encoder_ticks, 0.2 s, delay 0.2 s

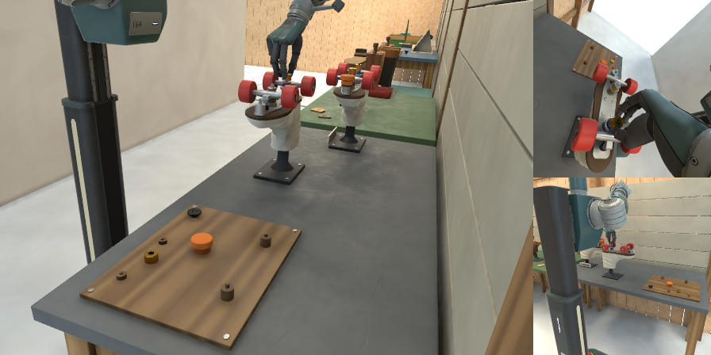R joints 116 -18 -128 67 131 -100 173, 477 108 1037, 0 0 -100, -31 -95 0, 16, tips 16 31 124, 24 65 125, 5 59 124, -10 43 56, -22 42 51. Torso joints 734. Base. Camera 814 -921 1199, -32 86 -40, 93 36 5
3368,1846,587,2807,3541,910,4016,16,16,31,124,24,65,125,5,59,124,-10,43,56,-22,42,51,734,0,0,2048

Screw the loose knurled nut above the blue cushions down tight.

3345,1905,698,2925,3319,904,3893,25,16,26,124,24,70,126,5,66,124,-10,43,57,-21,41,51,734,0,0,2048
